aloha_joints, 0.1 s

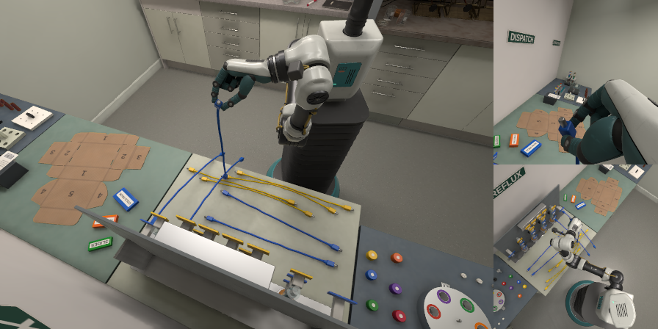R joints 74 8 91 -77 -106 45, 440 -438 1328, 25 -61 -75, -35 -78 52, 4, tips 17 33 125, 17 59 125, 7 45 62, -11 44 56, -22 42 50. Torso joints 313. Base. Camera 872 -352 1679, -57 -4 -82, -2 100 -4
[1.284, 0.132, 1.590, -1.351, -1.852, 0.783, 0.04, 0.017, 0.033, 0.125, 0.017, 0.059, 0.125, 0.007, 0.045, 0.062, -0.011, 0.044, 0.056, -0.022, 0.042, 0.050, 0.313, 0.000, 0.000, 0.000]

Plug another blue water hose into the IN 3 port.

[1.282, 0.122, 1.619, -1.362, -1.848, 0.758, 0.00, 0.017, 0.046, 0.121, 0.019, 0.045, 0.120, 0.007, 0.045, 0.063, -0.010, 0.043, 0.056, -0.022, 0.042, 0.050, 0.313, 0.000, 0.000, 0.000]
